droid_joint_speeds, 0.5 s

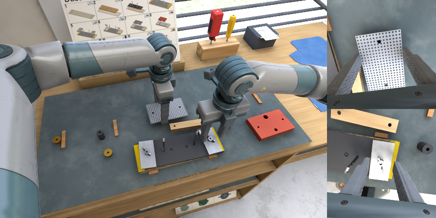R joints 58 31 -71 130 -112 108 91, 431 -112 73, 1 0 -100, -1 -100 0, 49. L joints 84 17 -100 94 83 -79 -12, 589 17 54, 0 0 -100, 100 0 0, 87. Torso joints 762. Base. Camera 161 124 632, 59 -16 -79, -26 -96 0

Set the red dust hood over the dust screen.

[0.45, 0.60, -0.47, 0.10, 0.19, -0.54, -1.56, 0.43, 0.18, 0.07, 0.10, 0.54, 0.13, -0.14, 0.39, 0.41, -0.001, 0.000, 0.000, 0.000]
